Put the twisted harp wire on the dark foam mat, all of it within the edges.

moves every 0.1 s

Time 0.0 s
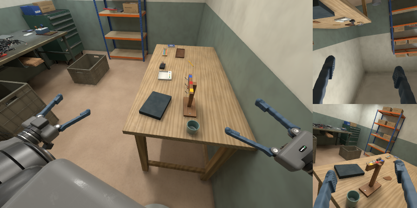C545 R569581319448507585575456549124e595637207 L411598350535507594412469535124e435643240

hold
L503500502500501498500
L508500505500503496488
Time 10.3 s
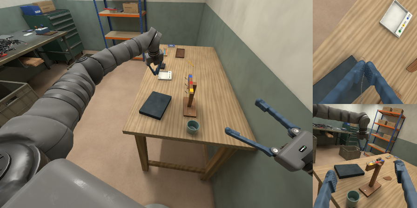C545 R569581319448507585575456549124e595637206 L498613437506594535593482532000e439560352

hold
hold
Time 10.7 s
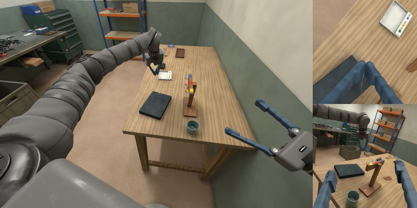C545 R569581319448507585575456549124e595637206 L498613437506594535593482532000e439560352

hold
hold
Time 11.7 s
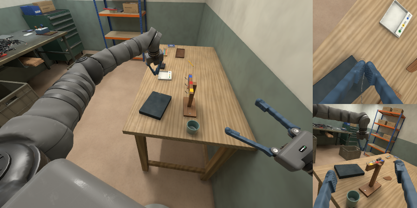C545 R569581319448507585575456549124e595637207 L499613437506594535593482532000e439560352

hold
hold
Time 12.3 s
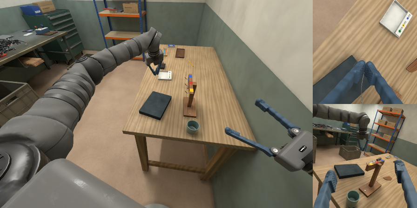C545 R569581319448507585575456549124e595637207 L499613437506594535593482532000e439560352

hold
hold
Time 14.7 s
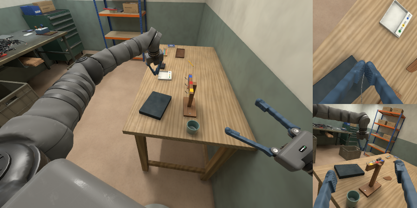C545 R569581319448507585575456549124e595637207 L499613437506594535593482532000e439560352

hold
hold
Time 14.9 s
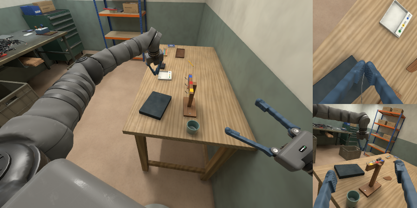C545 R569581319448507585575456549124e595637207 L499613437506594535593482532000e439560352

hold
hold
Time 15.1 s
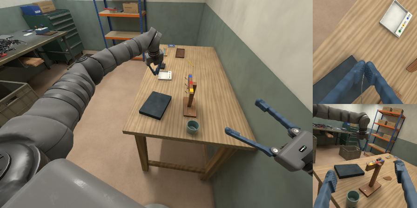C545 R569581319448507585575456549124e595637207 L499613437506594535593482532000e439560352

hold
hold
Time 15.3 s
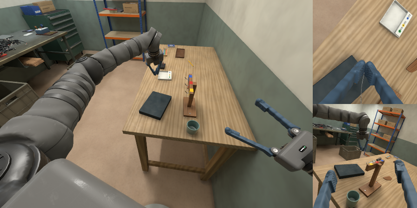C545 R569581319448507585575456549124e595637206 L499613437506594535593482532000e439560352

hold
hold
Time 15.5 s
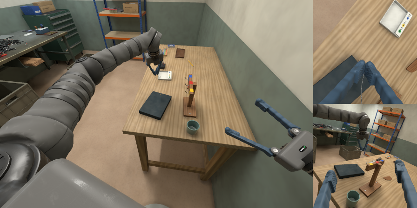C545 R569581319448507585575456549124e595637207 L499613437506594535593482532000e439560352

hold
hold
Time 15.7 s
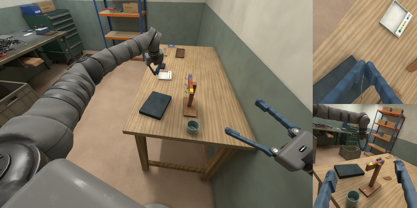C545 R569581319448507585575456549124e595637207 L499613437506594535593482532000e439560352

hold
hold
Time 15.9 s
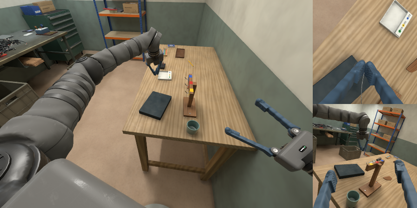C545 R569581319448507585575456549124e595637207 L499613437506594535593482532000e439560352

hold
hold
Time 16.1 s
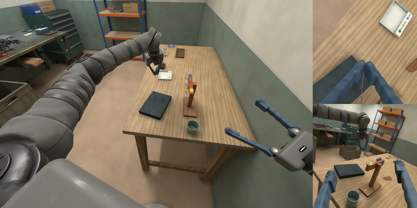C545 R569581319448507585575456549124e595637207 L499613437506594535593482532000e439560352

hold
hold
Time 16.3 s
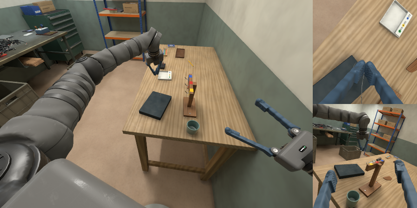C545 R569581319448507585575456549124e595637207 L499613437506594535593482532000e439560352

hold
hold
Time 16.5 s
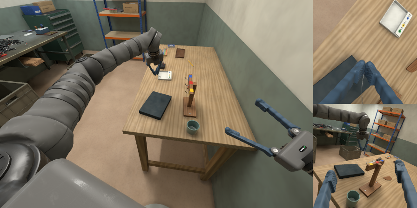C545 R569581319448507585575456549124e595637206 L499613437506594535593482532000e439560352

hold
hold
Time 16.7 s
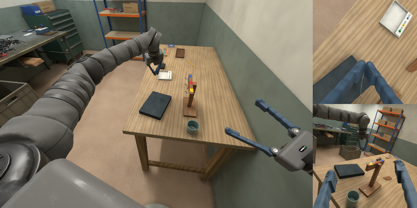C545 R569581319448507585575456549124e595637207 L499613437506594535593482532000e439560352

hold
hold
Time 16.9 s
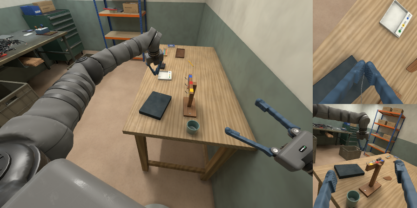C545 R569581319448507585575456549124e595637207 L499613437506594535593482532000e439560352

hold
hold
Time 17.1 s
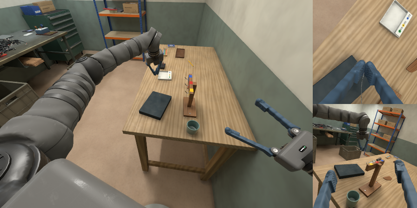C545 R569581319448507585575456549124e595637207 L499613437506594535593482532000e439560352

hold
hold
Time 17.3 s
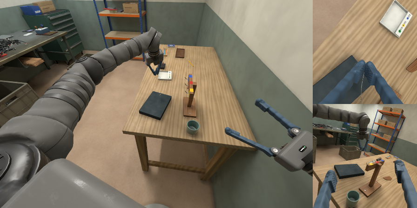C545 R569581319448507585575456549124e595637207 L499613437506594535593482532000e439560352

hold
hold
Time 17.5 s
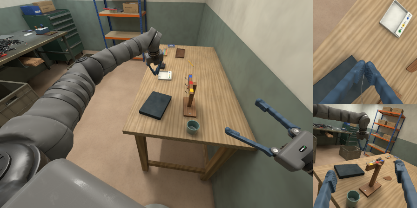C545 R569581319448507585575456549124e595637207 L499613437506594535593482532000e439560352

hold
hold
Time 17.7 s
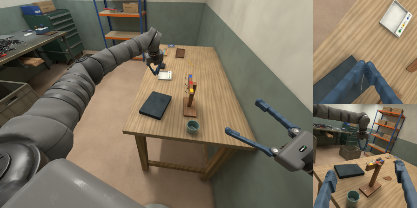C545 R569581319448507585575456549124e595637207 L499613437506594535593482532000e439560352

hold
hold
